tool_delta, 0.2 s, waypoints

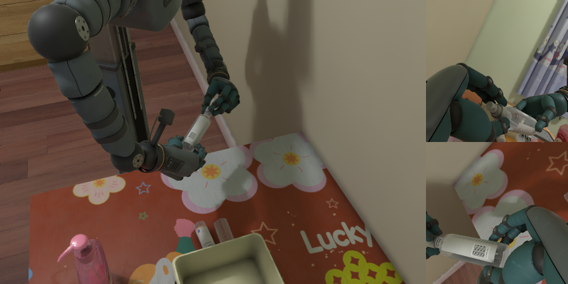R -56 658 611, 6 44 89, 81 50 -30, 27, tips 14 25 124, 23 68 125, 5 66 124, -10 43 56, -22 42 51. L -6 636 713, -46 15 -88, -74 48 47, 13, tips 15 -32 124, 23 -60 125, 6 -61 124, -10 -43 56, -22 -42 51. Camera 1490, 0 73 69, 100 0 0

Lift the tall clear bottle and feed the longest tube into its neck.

R502499503501501499485t506541481i498478492m500481492r500500500l500500500 L499503502498500552487t497489497i499505499m500506498r500500500l501501501
